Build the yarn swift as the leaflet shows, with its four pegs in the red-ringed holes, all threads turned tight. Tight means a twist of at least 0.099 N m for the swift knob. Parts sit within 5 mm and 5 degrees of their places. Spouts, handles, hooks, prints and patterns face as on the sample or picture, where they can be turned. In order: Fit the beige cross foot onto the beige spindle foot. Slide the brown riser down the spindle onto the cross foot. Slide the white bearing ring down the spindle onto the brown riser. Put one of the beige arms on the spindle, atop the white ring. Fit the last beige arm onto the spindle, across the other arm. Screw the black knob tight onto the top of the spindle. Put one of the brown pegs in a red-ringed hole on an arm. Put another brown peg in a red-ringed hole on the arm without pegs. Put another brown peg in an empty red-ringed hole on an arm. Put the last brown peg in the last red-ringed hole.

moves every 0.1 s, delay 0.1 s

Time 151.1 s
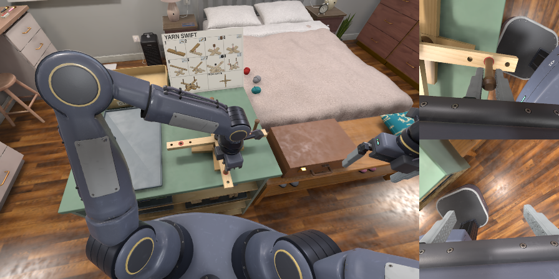C555 R609609300500600500593500463110e582533229 L514637319500600500523500403025e446541307

hold
hold
hold
hold
hold
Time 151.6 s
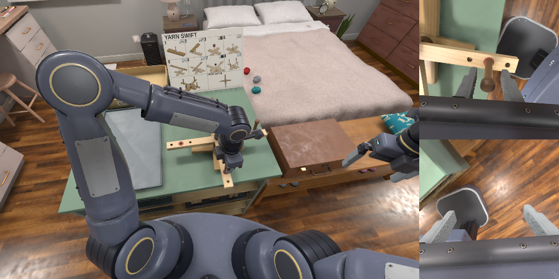C555 R609609300500600500593500463110e582532229 L514637319500600500523500403038e446541307

L499493499
L499484499
L497471500
L491463502
L475469507
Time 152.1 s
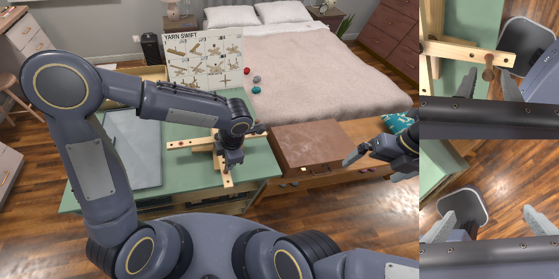C555 R609609300500600500593500463110e582533228 L513626319500600500523500403038e442538302

L460482513
L451494516
L448502516
L447506516
L448507517
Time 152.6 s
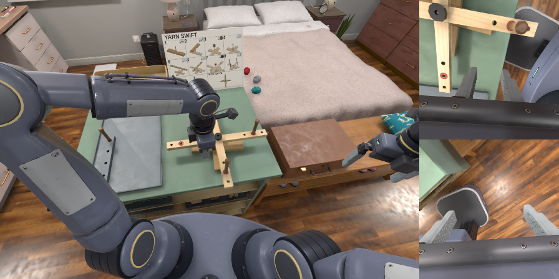C555 R609609300500600500593500463110e582532229 L488623327500600500523500403038e427535290

L449507517
L448507517
L449506517
L448506517
L447506517
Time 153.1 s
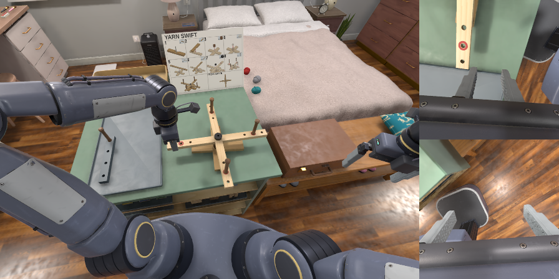C555 R609609300500600500593500463110e582533229 L461627337500600500523500403038e419534281

L448506517
L449506517
L448506517e488506500
L449506516
L448506517
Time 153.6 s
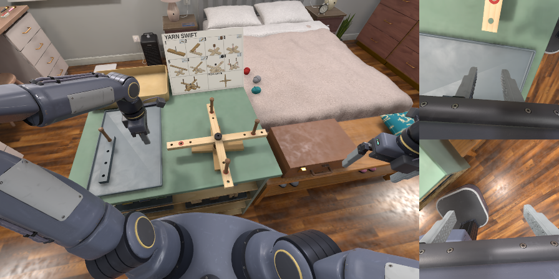C555 R609608300500600500593500463110e582533229 L434630346500600500523500403038e413536280

L450506517
L450506517
L449506516
L449506516
L449506517
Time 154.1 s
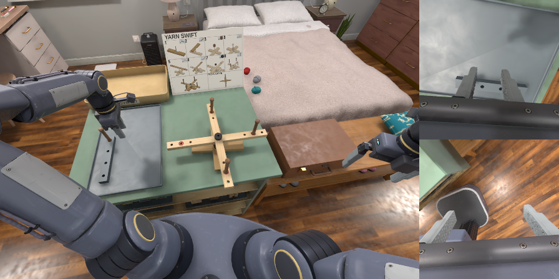C555 R609608300500600500593500463110e582533229 L407634356500600500523500403038e407542285

L450506517
L452506516
L457505513
L469503510
L481502506
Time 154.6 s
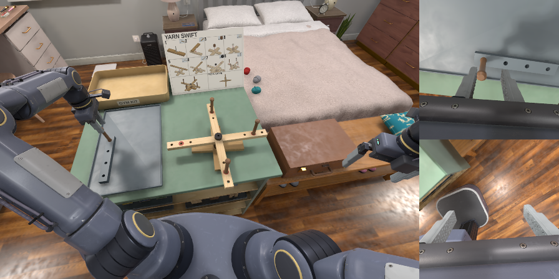C555 R609608300500600500593500463110e582533228 L383637364500600500523500403038e400551292

L492500503
hold
L500499499
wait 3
L502499499
hold
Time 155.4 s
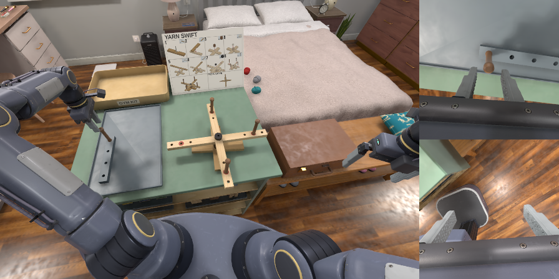C555 R609608300500600500593500463110e582533228 L382637364500600500523500403038e399552293

hold
L501499499
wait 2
L500505499
L500512499
L500521499
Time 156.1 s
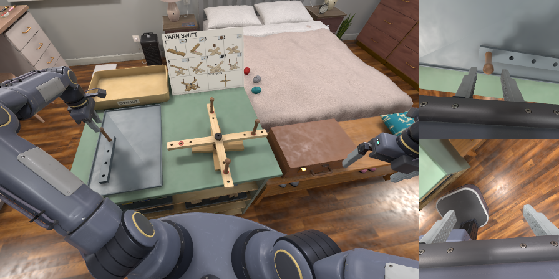C555 R609608300500600500593500463110e582533228 L382639364500600500523500403038e399553293

L499525500e492511506
L499523499
L500516499
L501507499
hold
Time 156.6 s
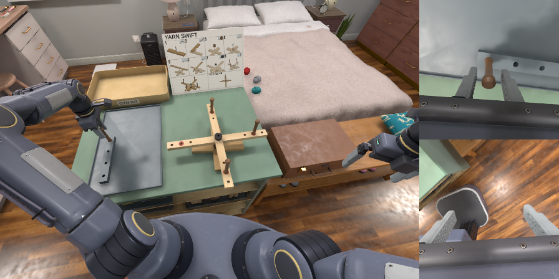C555 R609609300500600500593500463110e582533228 L382650365500600500523500403038e396557296

hold
L500499499500500500462
L500499499
hold
hold
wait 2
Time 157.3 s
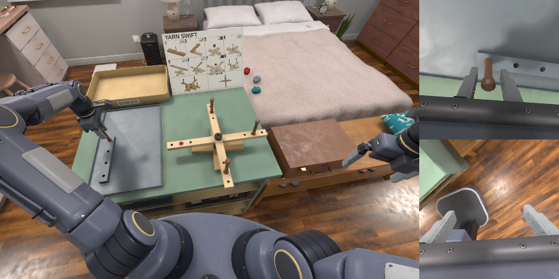C555 R609609300500600500593500463110e582533228 L382650364500600500523500403021e396557296

hold
hold
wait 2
L500492499
L502484499
L510473498
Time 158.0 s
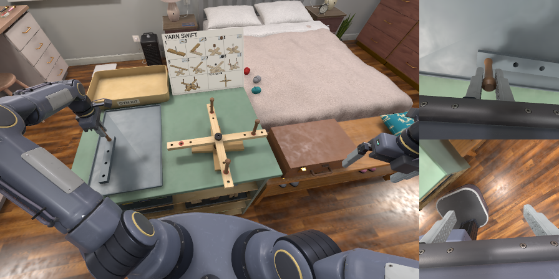C555 R609609300500600500593500463110e582533228 L383646364500600500523500403019e397555295

L522468496
L537473494
L550483492
L556489491
L556490490
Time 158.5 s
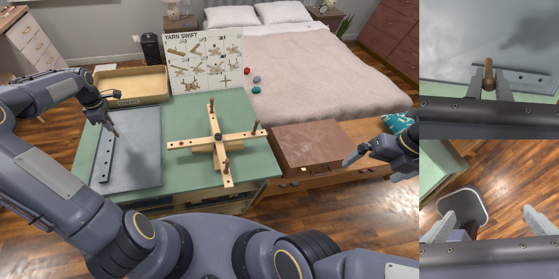C555 R609609300500600500593500463110e582532229 L402636362499600500523500403019e405546290

L556489490
L557489490
L557489491
L556490491
L555490491
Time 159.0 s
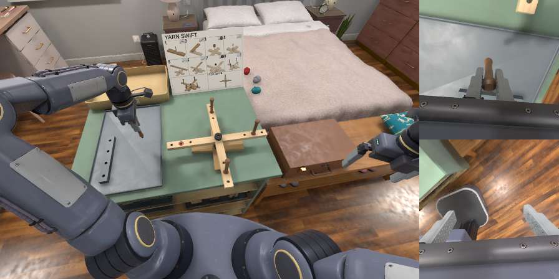C555 R609609300500600500593500463110e582532229 L432630357499600500523500403019e413540288

L557490490e510498505
L556489490
L554491491
L552494492
L544500492
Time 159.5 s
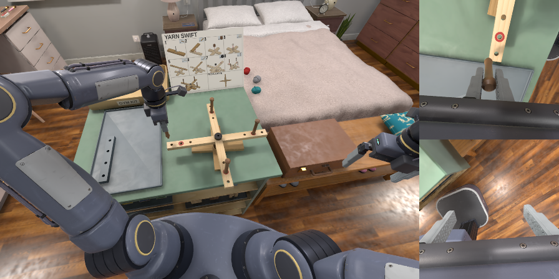C555 R609608300500600500593500463110e582533228 L463626353499600500523500403019e419539293

L528507495
L512512497
L502509498
L499503499
hold
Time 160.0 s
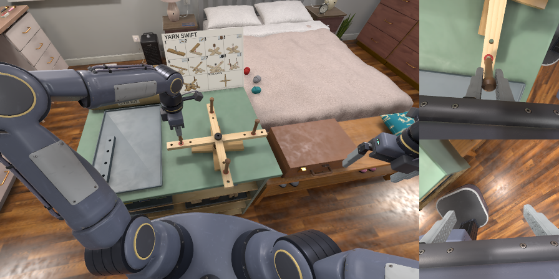C555 R609608300500600500593500463110e582533228 L469629352500600500523500403019e422540297

hold
hold
hold
L498499500
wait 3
L500503498
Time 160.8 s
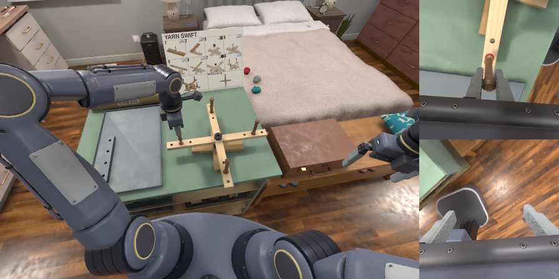C555 R609608300500600500593500463110e582533228 L468629352500600500523500403019e422540297

L500507496
L499508497
L499506498
L498506499500500498500
L497508498501500496500
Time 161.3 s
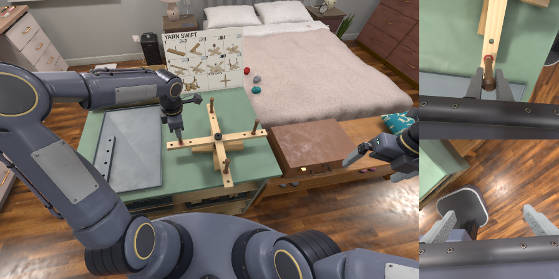C555 R609608300500600500593500463110e582533228 L468633351501600500523500403019e421540298

L496509498501500494500
L496509498501500495500
L497508499501500497500
L499507499
L499506499500500499500
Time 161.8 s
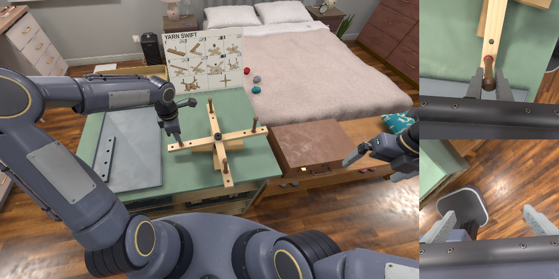C555 R609608300500600500593500463110e582533229 L467637351508600502523500403019e419541297

hold
hold
hold
L500502499498487500500
L500502499497472500500
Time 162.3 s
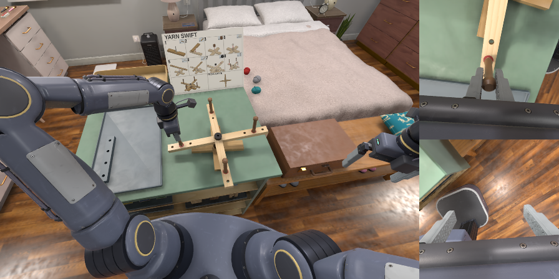C555 R609608300500600500593500463110e582533229 L467637351509600502529499404019e419541297

L500502499496456501500
L499503499495447501500
L499503499495441500500
L499503499496447499500
L499503499497478501500e502500503
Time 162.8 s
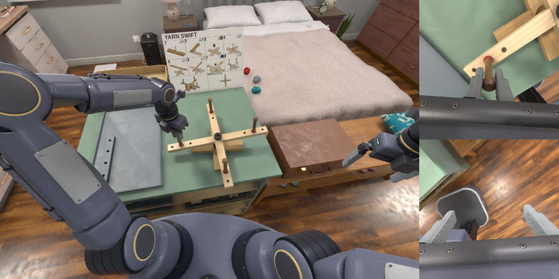C555 R609608300500600500593500463110e582533229 L467638351509600502593493463019e424538296

L498503498499513502500
L498504498500539503500
L498504498502552504500
L498504498503557503500
L498504498503560502500
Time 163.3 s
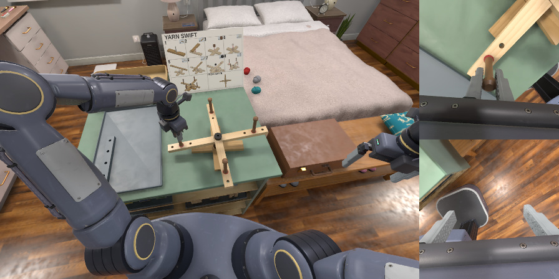C555 R609609300500600500593500463110e582532229 L467639351504600500554498416019e422541299

L498504499504561502500
L498503499504561501500
L499503498504560500500e484510504
L499504498503558499500
L500504498502549498500
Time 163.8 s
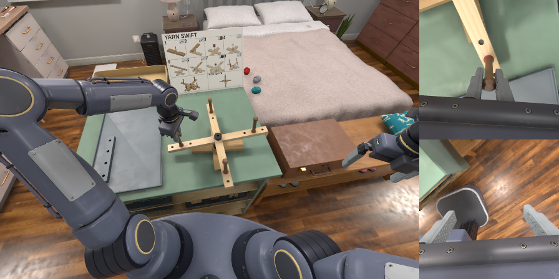C555 R609609300500600500593500463110e582532229 L467640351505600503451505413018e415545300

L500503498501533498500
L500503498498498499500
L501503498496463500500
L501503498495445500500
L501503498495443499500
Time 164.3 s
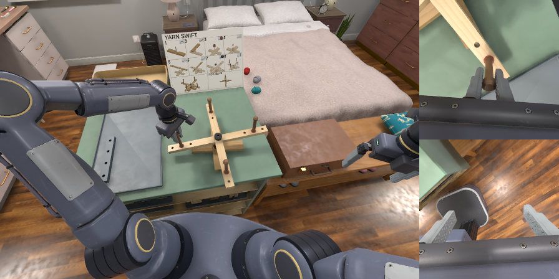C555 R609609300500600500593500463110e582532229 L467640351507600501468503405018e416545300

L501502499496450498500
L501502499497462498500
L500503499499479499500
L501503500500492500500
L500502500
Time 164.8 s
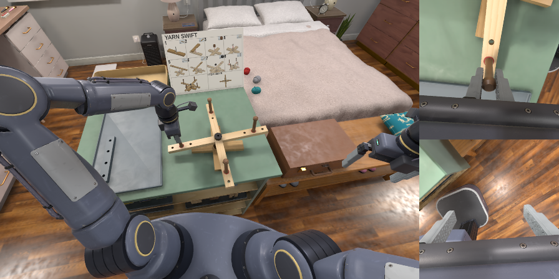C555 R609609300500600500593500463110e582532229 L467641351508600501522499403018e419542299

L500502500500499500500
hold
L501499499500499501500
L502495499500500502500
L503491500499500504500
L503489501499501506500
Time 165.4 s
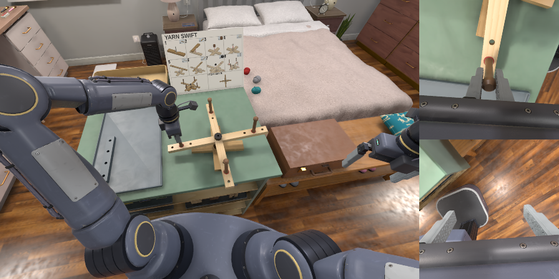C555 R609609300500600500593500463110e582532229 L468639351505600500523499403018e420542299

L502492506500505505500
L500495512500509502500
L499498513500509500500
L499499510500508500500
L499499504501504500500
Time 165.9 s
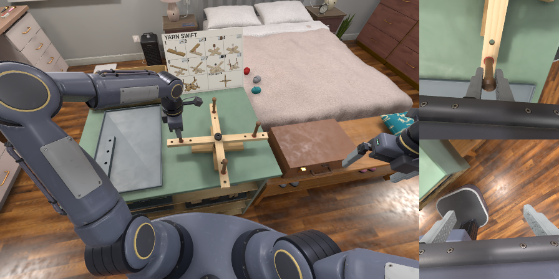C555 R609609300500600500593500463110e582532228 L468636356500600500512500401018e422544303

L500499498501500500500
L500499496500497500500
L500500496500497499500
L500500497
hold
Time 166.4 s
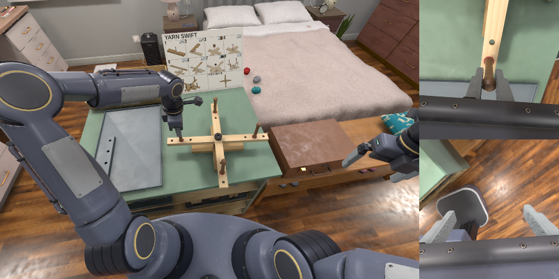C555 R609609300500600500593500463110e582533228 L468636355500600500513500401018e422543302

L500499499500500500500
hold
L500500499500500500520
hold
hold
hold
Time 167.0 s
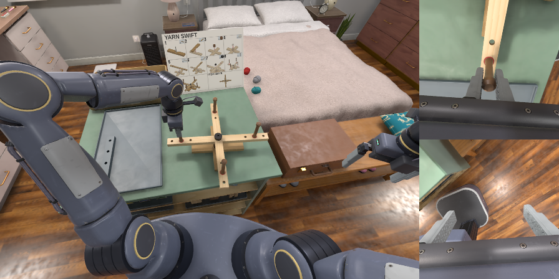C555 R609609300500600500593500463110e582533228 L468636355500600500513500401027e422543302

L499499499
hold
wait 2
L500494499
L500486499
L499474499
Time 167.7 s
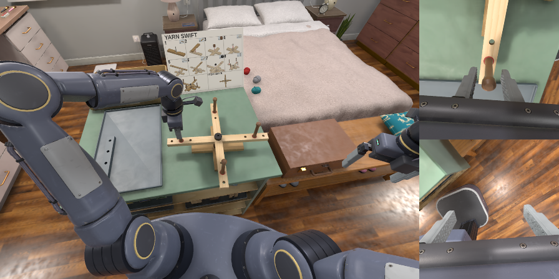C555 R609609300500600500593500463110e582533228 L468634355500600500513500401038e422542301

L495465499
L481466500
L465474501500500500540
L454481501500500500540e484496478
L449487501500500500540
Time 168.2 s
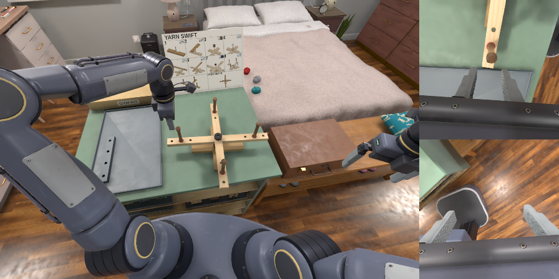C555 R609609300500600500593500463110e582533228 L458620356500600500513500401038e418538291

L448491501500500500540
L449491501500500500540
L453491500
L459492500
L470494500
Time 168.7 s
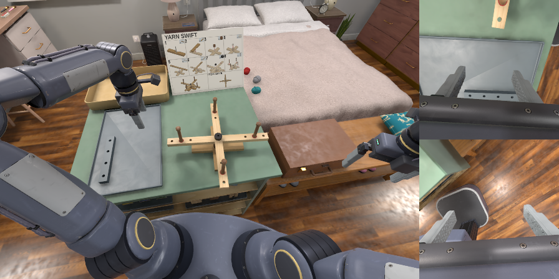C555 R609609300500600500593500463110e582532229 L431615357500600500513500401079e414537283

L480496500
L491498500
hold
hold
hold
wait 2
